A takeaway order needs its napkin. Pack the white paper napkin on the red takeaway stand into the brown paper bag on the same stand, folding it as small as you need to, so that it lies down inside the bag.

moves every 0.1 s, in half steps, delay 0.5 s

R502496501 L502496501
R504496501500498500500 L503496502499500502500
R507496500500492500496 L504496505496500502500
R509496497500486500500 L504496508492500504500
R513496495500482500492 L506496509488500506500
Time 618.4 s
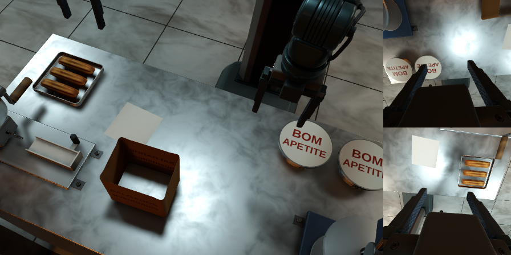C560 R442640400500600500408500538080e461577418 L548640335500600500407500538080e562577357

R517496493500478500500 L508494510487500508500
R520496489500472500495 L508492513484500509500
R522496489500468500500 L510490514480500511500
R524496487500464500495 L509488516479500512500
R525496488499462502500 L510484517479500512500
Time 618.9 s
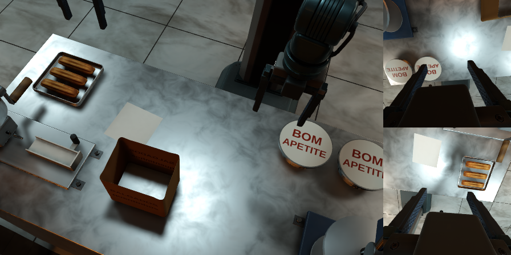C560 R443640399500600500405500532076e461577417 L549640336498600497407499538080e563577359

R526496487499460502494 L510482517478500514500
R527496485500460500500 L511480515476500513500
R526498487500462500495 L511478515476500513500
R526498487500462500500 L509476516476500513500
R526496487500460500495 L510472517476500513500
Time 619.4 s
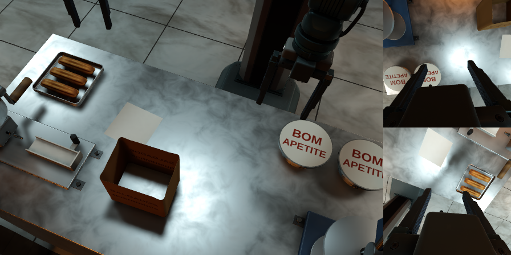C560 R448640396500600500400500504062e465577415 L551639339489598481408497538080e570577371

R526496487500460500500 L510468517476500513500
R526496487498462499495 L510468517478500514500
R527496485498462499500 L510466517478500514500
R526496487500460500495 L510464517476500513500
R526496487500460500500 L510460517476500513500
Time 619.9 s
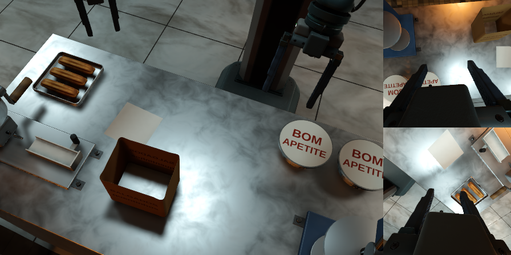C560 R455640392500600500405500468047e472578412 L553634342477589461408494539080e579578387

R526496487500462500496 L509460516476500513500
R524496487500464500500 L510460514479500512500
R521496488500466500497 L510462514480500511500
R520496489500470500500 L508466513483500510500
R517496493500476500500 L506470512484500509500
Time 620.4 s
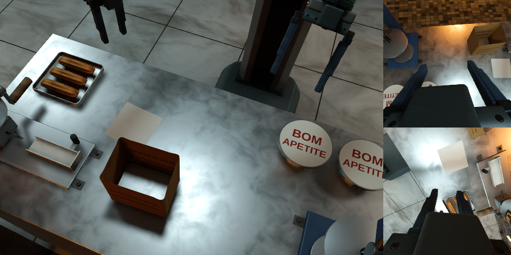C560 R461640388500600500423500436036e477577408 L555626346468577444409491541080e588577402

R513496495500482500500 L506474509488500506500
R509496497500486500500 L504480508491500506500
R507496500500492500500 L503486507
hold
hold
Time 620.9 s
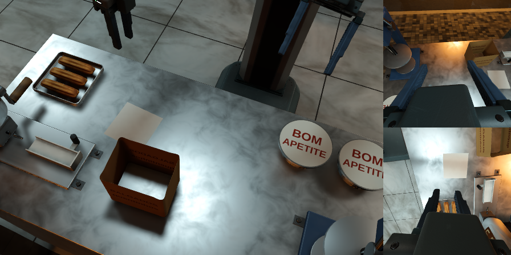C560 R467640384500600500446500416029e482577405 L557617349461562432410489542080e595577413

hold
hold
hold
L502496504
hold
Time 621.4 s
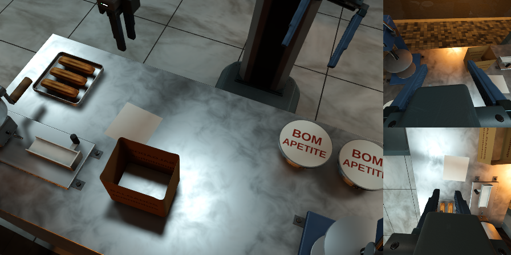C560 R468640383500600500453500412029e483577404 L558614351459557429410488543080e597577417

hold
L503496502
R502500501 L503498502500500500500
R502506501e500508500 L503504502e502508501
R502514501e500518500 L501514503e500518500
R502524501e499528502 L501524503e500528500
R502532501e499534502 L501530503e500534500
R501540503e499540502 L503538502e500540500
R502546504e499544502 L503546502e498544499
R502552504e499546502 L502552501e498546496
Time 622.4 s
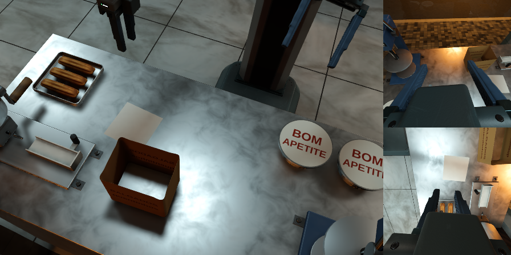C560 R468641383500600500453500412029e483578404 L558614351459557429410488543080e597578417

R502556501e500546500 L501556503e496546495
R502556501e500546500 L502554504e498546496
R502556501e500546500 L502548504e500546500
R503556502e499546502 L502548501e500546500
R502556501e499546502 L502548501e498546499
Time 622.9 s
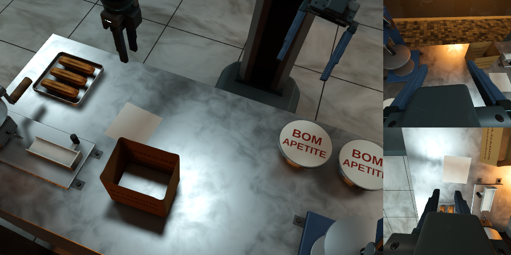C560 R468652383500600500453500412029e483587404 L558625351459558429410488543080e597587417

R501556503e499546502 L502548501e500546500
R501556503e499546502 L502548504e500546500
R502556504e499546502 L502548504e500546500
R502556501e500546500 L501548503e500546500
R502556501e500546500 L502548501e498546499
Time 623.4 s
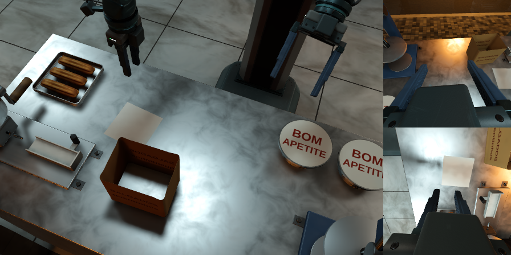C560 R469664383500600500453500412029e483600404 L558638351459559430410488543080e596600416

R502556501e500546500 L502548501e498546499
R502556501e499546502 L502548501e500546500
R502556501e499546502 L501548503e500546500
R501556503e499546502 L502548504e500546500
R502554504e501546503 L502548504e500546500
